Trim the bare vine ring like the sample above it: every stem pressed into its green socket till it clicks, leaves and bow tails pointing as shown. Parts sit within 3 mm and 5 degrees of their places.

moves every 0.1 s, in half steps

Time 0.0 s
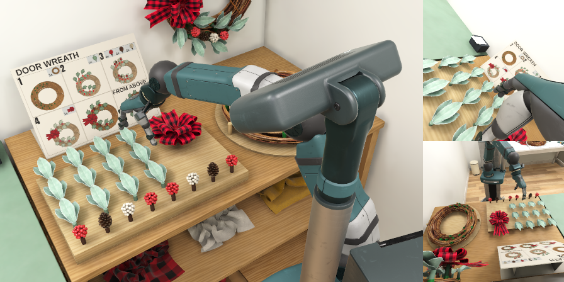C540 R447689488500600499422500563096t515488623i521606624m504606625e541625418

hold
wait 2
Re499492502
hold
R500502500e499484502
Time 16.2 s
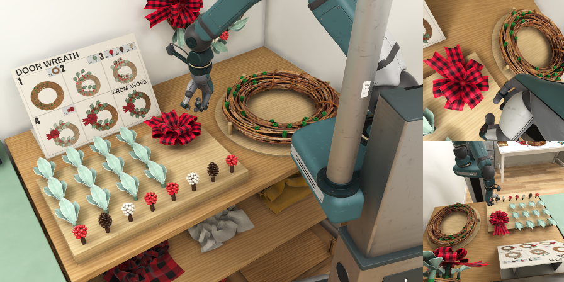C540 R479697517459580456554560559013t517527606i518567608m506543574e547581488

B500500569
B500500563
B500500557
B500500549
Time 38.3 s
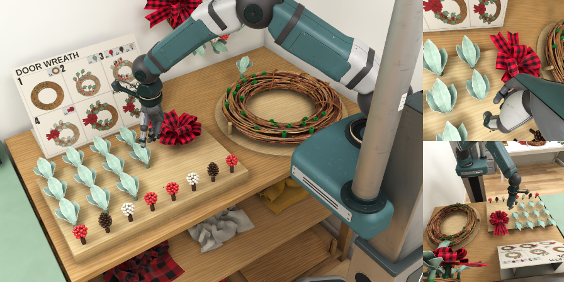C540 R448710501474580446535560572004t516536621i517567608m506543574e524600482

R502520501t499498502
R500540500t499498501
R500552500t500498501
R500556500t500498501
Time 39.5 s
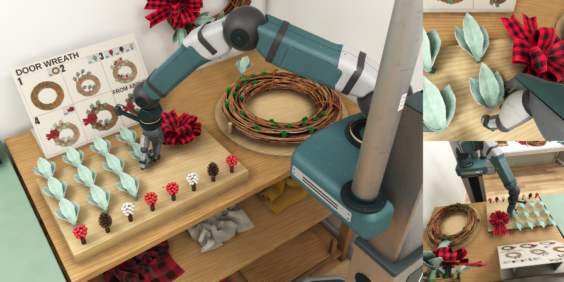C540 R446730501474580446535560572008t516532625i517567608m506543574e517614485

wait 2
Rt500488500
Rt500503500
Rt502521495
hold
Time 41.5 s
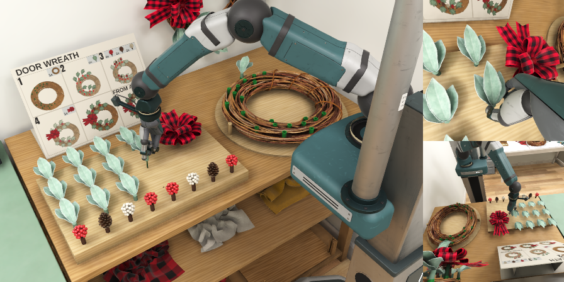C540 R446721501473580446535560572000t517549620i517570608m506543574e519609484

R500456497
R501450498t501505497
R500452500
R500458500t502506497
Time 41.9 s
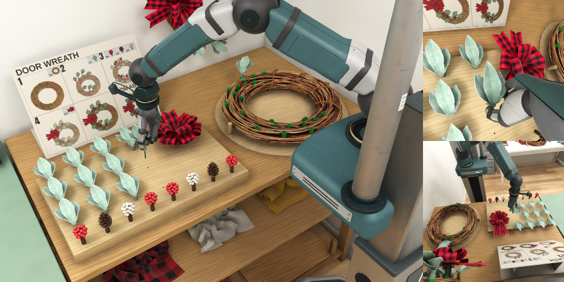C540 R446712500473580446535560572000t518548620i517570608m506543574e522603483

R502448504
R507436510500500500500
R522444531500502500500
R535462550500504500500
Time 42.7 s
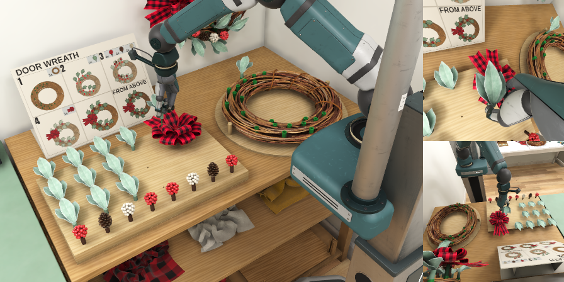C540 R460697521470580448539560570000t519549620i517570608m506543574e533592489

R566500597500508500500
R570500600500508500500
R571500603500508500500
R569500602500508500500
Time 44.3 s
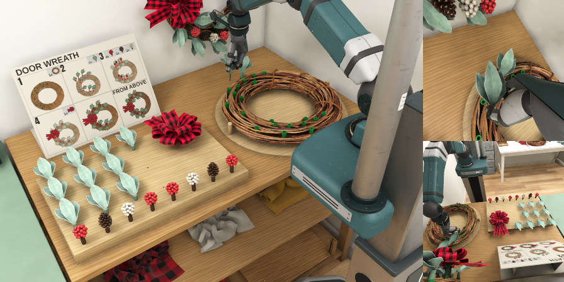C540 R511708596460580455553560560000t519549620i517570608m506543574e556611528

R500526500
hold
hold
hold
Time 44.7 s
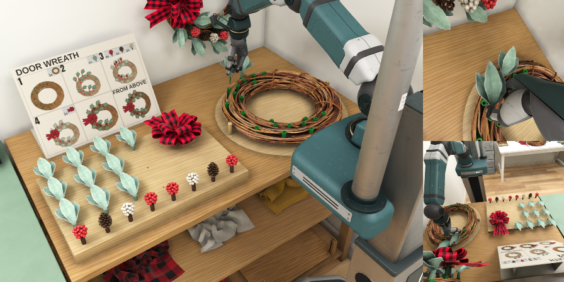C540 R511710596460580455553560560000t519549620i517570608m506543574e556613529

R497510498500492500500
R494520498500486500500
R496524499500490500500
R498520499
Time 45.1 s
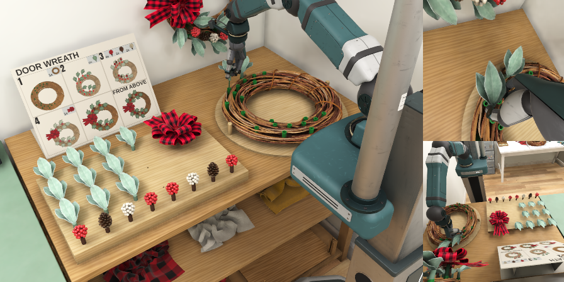C540 R510714596463580452548560564000t519549620i517570608m506543574e555616529

R500520497500498500500
R498520496
R498520496
R497520493
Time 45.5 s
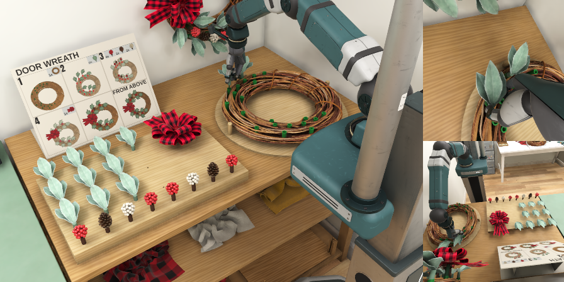C540 R510719595464580452548560564000t519548620i517570608m506543574e555618530

R497520493
R497518493
R499512494
R500504497t499508497
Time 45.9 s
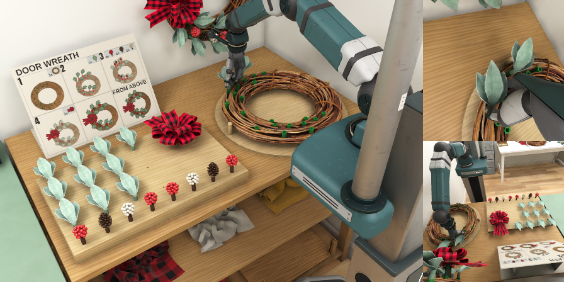C540 R509722594464580452548560564000t519548620i517570607m506543574e554619530

Rt502510495
Rt502511495
Rt504496502i500499500
Rt502489504
Rt501481506
Rt503483505i500500501
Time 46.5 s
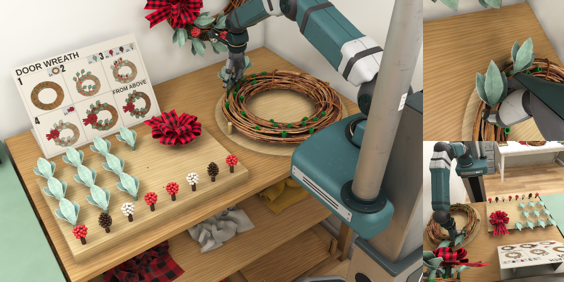C540 R509722594464580452548560564006t521536625i517570608m506543574e554619530

Rt502495501i500500501
Rt501504499i501500500
Rt500507498i500500499
hold
hold
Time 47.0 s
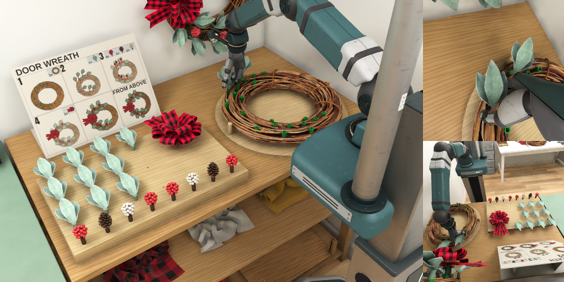C540 R509722594464580452548560564004t523538624i517570607m506543574e554619530

hold
R503500502i500499500
R505500504
R510496500t498501500
R514492495t495503500
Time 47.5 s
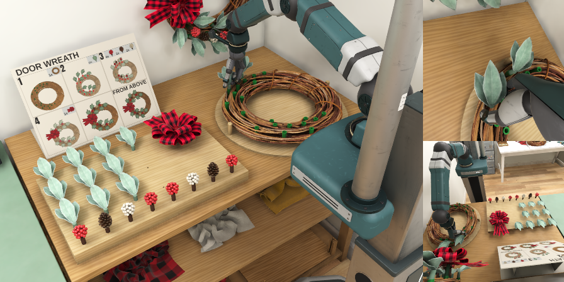C540 R510722594464580452548560564004t522538624i517570607m506543574e555619530

R515488496t495504499
R514488501500504500500t496503499
R510488507500526500500t497502499
R505492511500550500500
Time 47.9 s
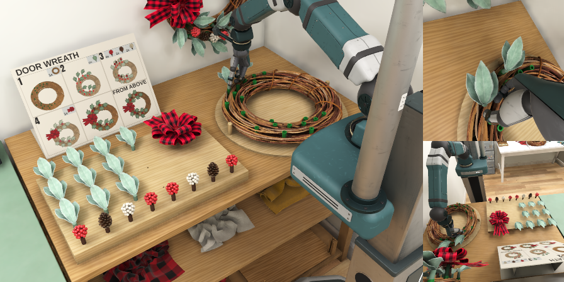C540 R513720594462580454550560562000t517541623i517570607m506543574e556615530

R502496511500562500500
R497498510500558500500
R498498506500536500500
R499500502
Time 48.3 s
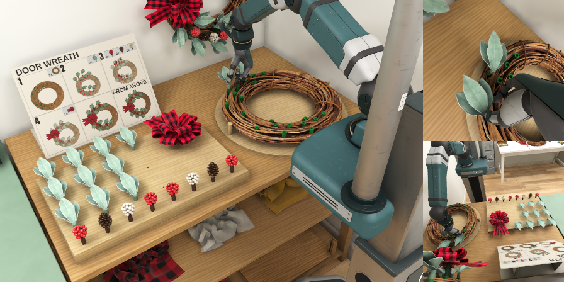C540 R512719597446580474572560535000t516542623i517570607m506543574e556614529

hold
hold
R500502500
R500504500
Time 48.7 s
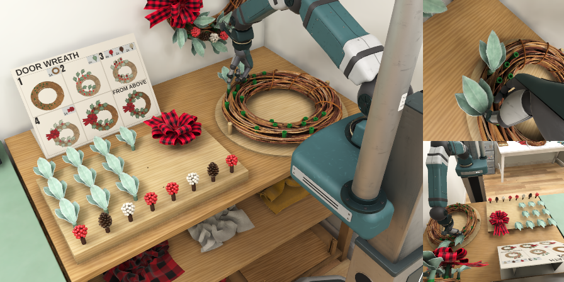C540 R512719597446580474572560535000t516542623i517570607m506543574e556614529

R500510500
R500514500
R500518500t500501500
R500524500t502504497
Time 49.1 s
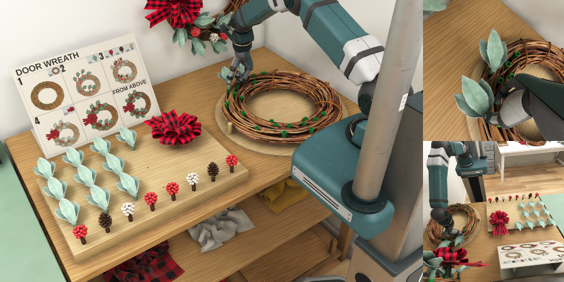C540 R512721597445580474572560535002t514539624i517570607m506543574e556616530

R500528500t502505497
R500534497
Rt502507498
R496528495
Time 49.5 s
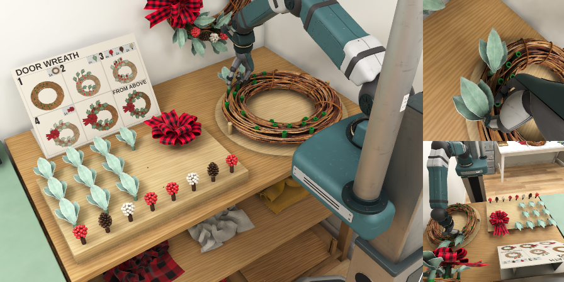C540 R513722598445580475571560536007t513535623i517570607m506543574e556617530

Rt503509498
Rt503510498
R495522494t503494502
R492506494t502477501i501497499m500500499
R494488495m500500498
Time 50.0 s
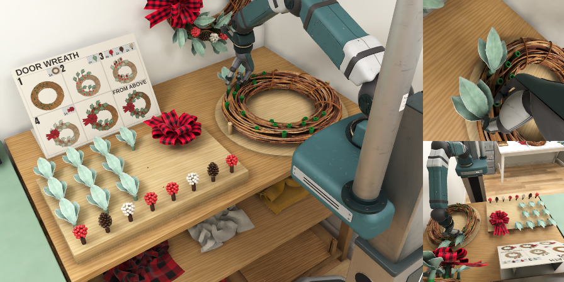C540 R513722597446580474572560535018t515523624i517568607m506543574e556617530

R496472495498498499500i500497499
R506462492t500495498i500498500m500500498
R507462493t500493496i500500501m500500502
R505462496t501501491
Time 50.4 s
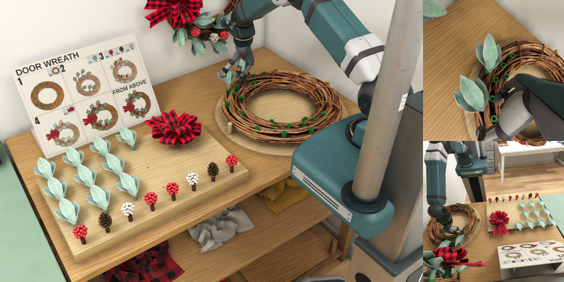C540 R513714596446580474572560535029t516510622i518566607m506543573e557611528

R503458500t501507484
R502458497t501509486
R498462496t500508491
R490468493500498500500t500507497
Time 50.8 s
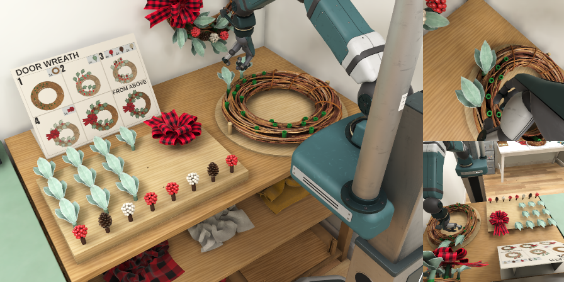C540 R513705595446580473572560535020t517520607i518567607m506543574e558606526

R481478482500496500500t500504499
R471486472500494500500t501505500
R466494468500492500500
R463498469500490500500t501507498i501492497m500500498
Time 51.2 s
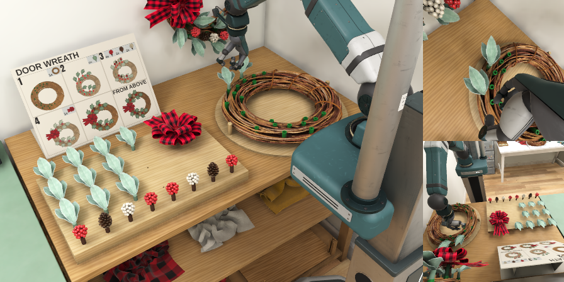C540 R507703589447580471570560539014t517526606i518567607m506543574e556602523

R460500463498490499500t500502500i499500500m500501500
R453500456498488499500t500504499i500496499m500500499
R437500440500484500500t500498501i499504502m500500501
R422500426500480500500
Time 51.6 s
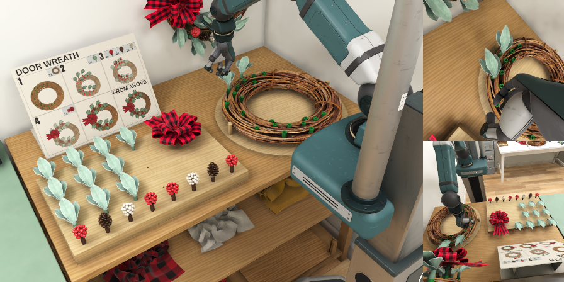C540 R495703578451580465565560546010t517528606i518565607m506543574e551601518

R415500419500478500500
R412500417500478500500
R411500415500478500500
R411500415500478500500
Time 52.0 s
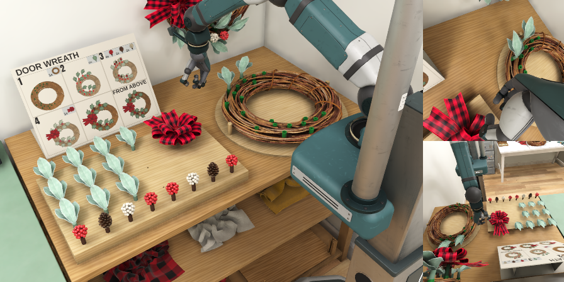C540 R475703559458580457557560556013t517527606i517567608m506543574e541600510

R411500415500478500500
R411500415500478500500
R411500415500478500500
R411500415500478500500
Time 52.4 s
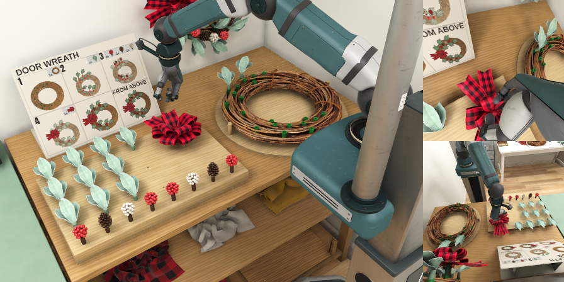C540 R456703540466580450546560565013t517527606i517567608m506543574e531604501

R414500418500478500500
R419500424502480501500
R431508435502484501500
R448518450500488500500
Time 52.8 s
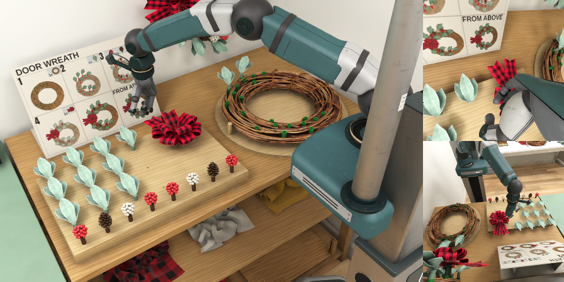C540 R439704524473580446537560571013t517527606i517567608m506543574e522613494

R468528469500492500500
R485534487
R497522498
hold
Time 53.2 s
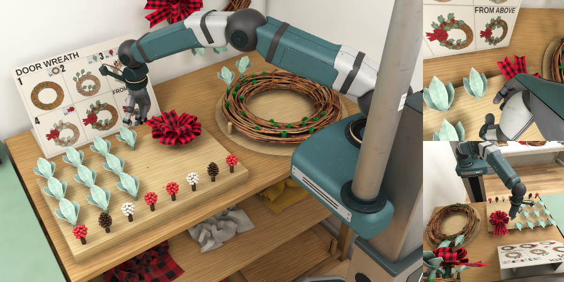C540 R436710521474580446535560572013t517527606i517567608m506543574e519619492

hold
hold
hold
Rt501514505
Rt501515504
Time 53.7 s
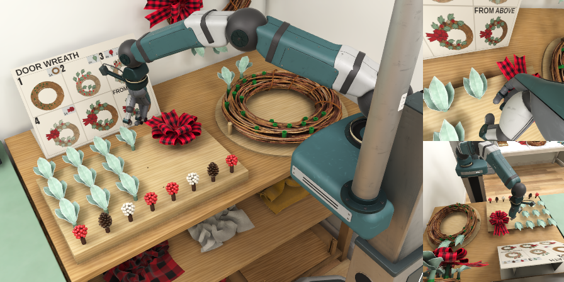C540 R436710521474580446535560572013t517527606i517567608m506543574e519619492

Rt500514504
Rt500506504
hold
Rt499499504
Rt499498504
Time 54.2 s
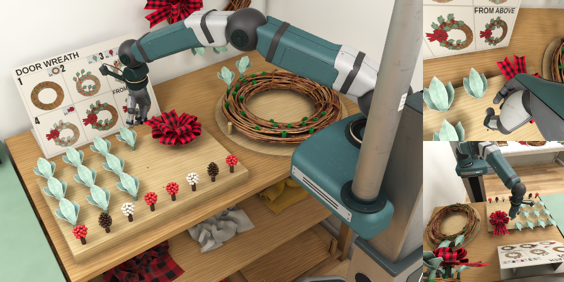C540 R436710521474580446535560572001t517539618i517567608m506543574e519619492

Rt499498504
Rt499498504
Rt500498503
Rt500498503
Rt500497503
R500504500t499497502
R500524500t499497502
R499546502
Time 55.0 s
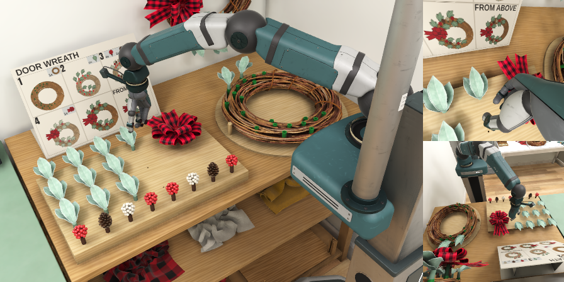C540 R436713521474580446535560572005t516535623i517567608m506543574e518620493

R499560502t499498501
R499564502t500498501
R499558502500500503500
R499550502
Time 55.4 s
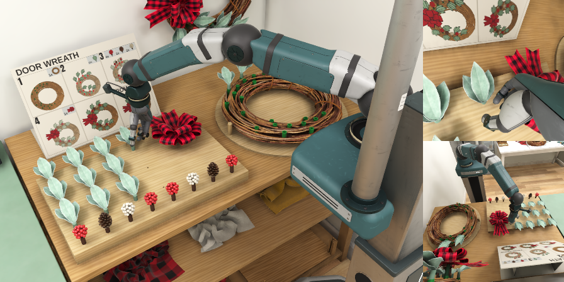C540 R436726521474580446534560572007t516533624i517567608m506543574e517629493

R495534504t500499501
R489520505
R483508503
R483502500
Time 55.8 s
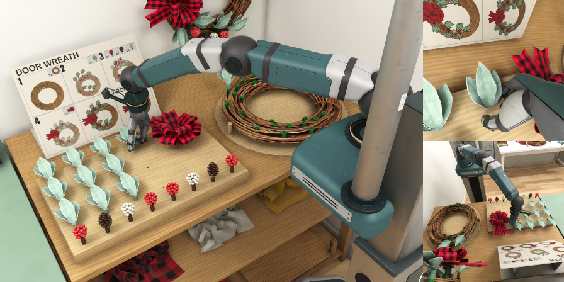C540 R433730522474580446534560572008t515532625i517567608m506543574e515637494

R488500499
hold
hold
hold
Rt500488500
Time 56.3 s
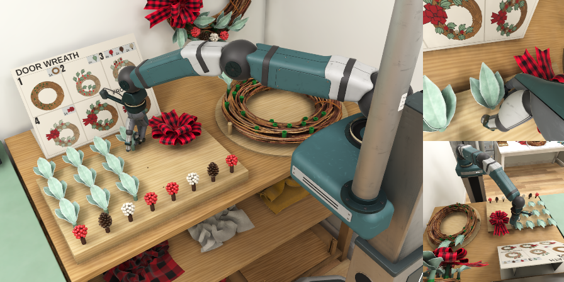C540 R432730522474580446534560572008t515532625i517567608m506543574e515639494

Rt500503500
Rt502521495
hold
hold
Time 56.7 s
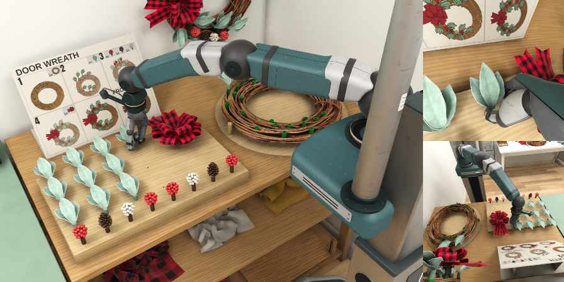C540 R432730522474580446534560572000t517545622i517567608m506543574e515639494

Rt501508498
Rt502512495
hold
Rt502509496
Rt502508496
Rt501506497
Rt501505497
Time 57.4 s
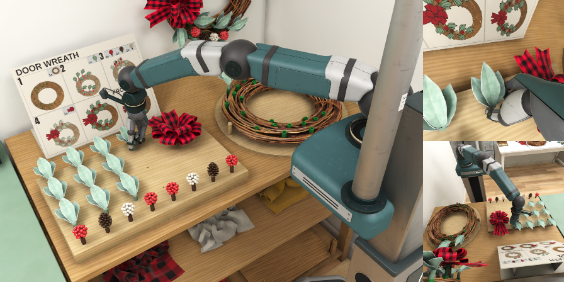C540 R432730522474580446534560572000t516547621i517568608m506543574e515639493

R502500501
R500492500
R498482499
R498470499500500500500
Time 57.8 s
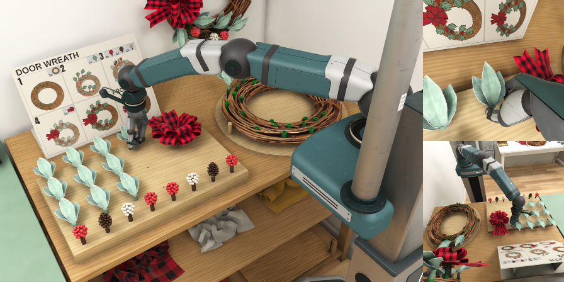C540 R432729522474580446534560572000t516547621i517569608m506543574e515638493

R500460497
R500460497
R500458500
R500454500
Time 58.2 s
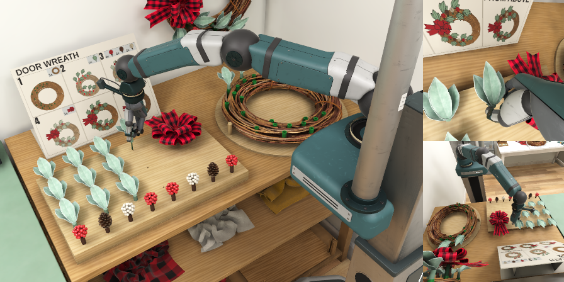C540 R432721521474580446535560572000t517548621i517569608m506543574e516631493

R500450500t502509495
R501452498
R502454501t502510495
R506444505t502511494
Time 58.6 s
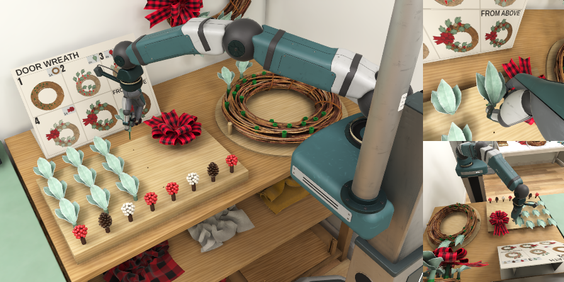C540 R432709521473580446534560572000t518549620i517570609m506543574e517625492

R515434511500498500500
R535446523500496500500
R556464538498496499500
R565480547498494499500
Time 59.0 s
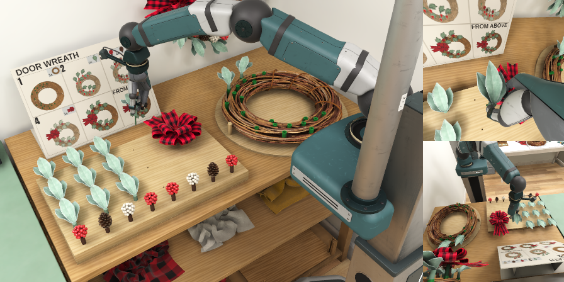C540 R439698526475580446533560573000t518550619i517571609m506543574e522612494

R570492550500494500500
R582498557500492500500
R594500565498492499500
R600500570498492499500
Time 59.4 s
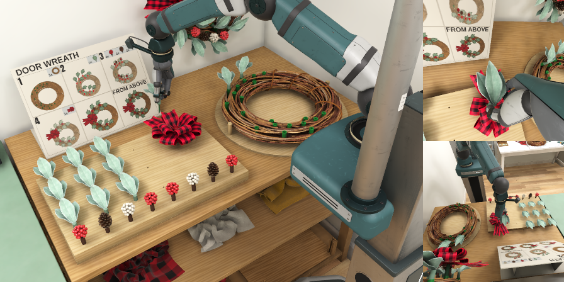C540 R457697539478580444529560574000t518550619i517571609m506543574e531602500

R603500572500490500500
R605500573500490500500
R603500572500490500500
R603500572498490499500
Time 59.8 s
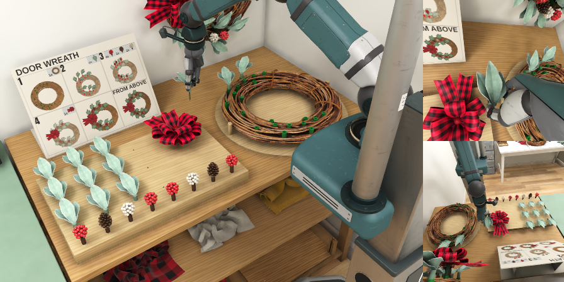C540 R481697555482580443523560577000t518551619i517571609m506543574e543596507

R602500571498492499500
R597502568500492500500
R587508558500492500500
R566532545500494500500
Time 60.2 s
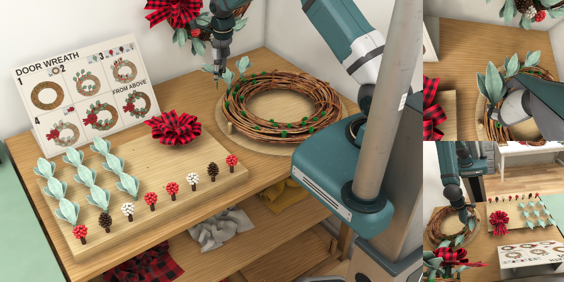C540 R502698569486580442519560578000t518551619i517571609m506543574e552594514

R545556533500496500500
R523560516
R506548505
R500526500
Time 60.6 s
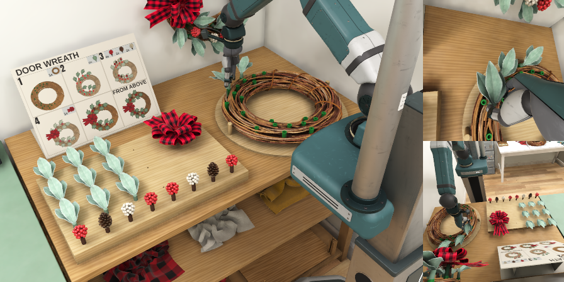C540 R508709574487580441517560578000t518551619i517571609m506543574e553600520

R500508500
hold
hold
R497510500500496500500
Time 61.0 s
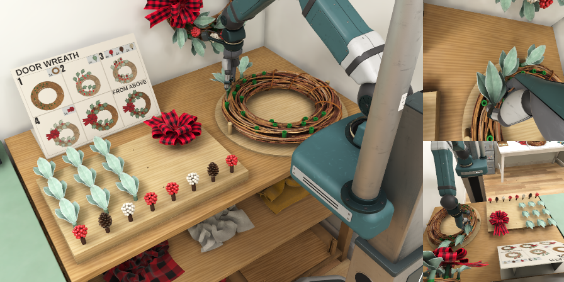C540 R508711574487580441517560578000t518551619i517571609m506543574e553601520

R496520499500492500500
R496524499500494500500
R498520499
R501518496
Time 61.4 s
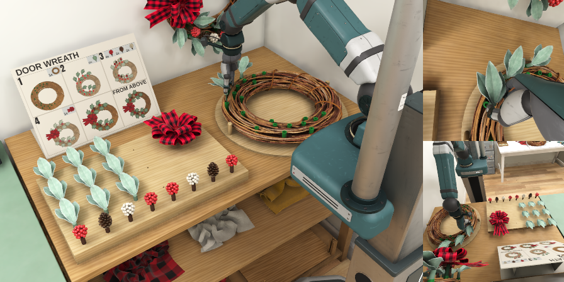C540 R508715574489580441514560578000t518551619i517571609m506543574e552604521

R502518494
R501520491
R501520488
R501518488
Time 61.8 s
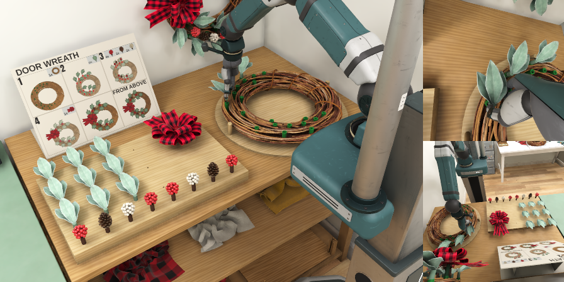C540 R508719572489580441514560579000t518551619i517572609m506543574e551605522

R501518488t501504498
R501512491t502508496
hold
hold
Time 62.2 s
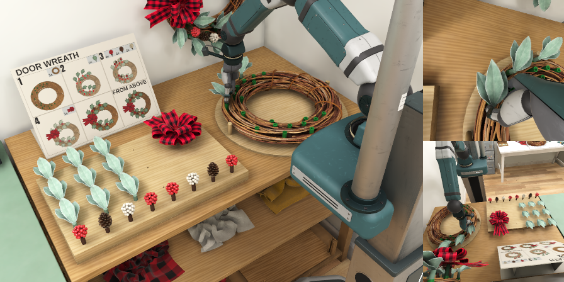C540 R508722571489580441514560579000t518550619i517571608m506543574e551606522

hold
Rt502492503i500499500
Rt501485505
R500500500t500479506
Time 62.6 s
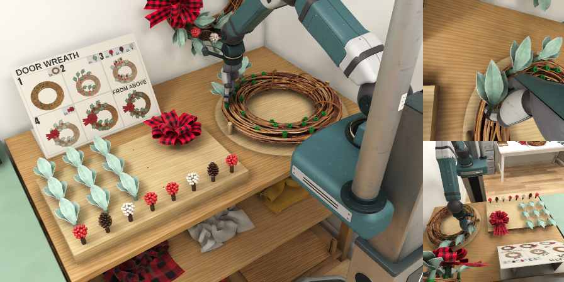C540 R508722571489580441514560579000t520544622i517571609m506543574e551606522

Rt502487504i500501500
Rt502500501
Rt502507499
Rt498508499
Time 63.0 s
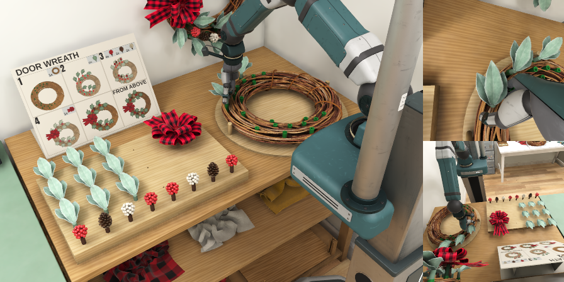C540 R508722571489580441514560579009t521534625i517571609m506543574e551606522

Rt496506499
Rt496503499
Rt497502499
Rt498501500
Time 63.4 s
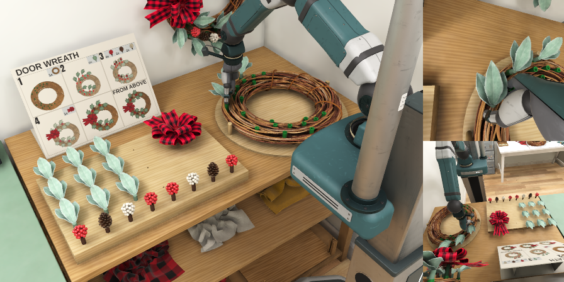C540 R508722571489580441514560579001t516541624i517572609m506543574e551606522

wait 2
R502500501
R503500502
R506496502
R512490501
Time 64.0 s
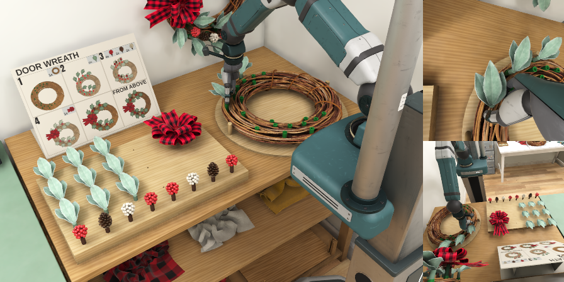C540 R509721571489580441514560579001t516541624i517572609m506543574e551605522

R513488502
R513486507500504500500
R509490509500526500500
R504494508500552500500
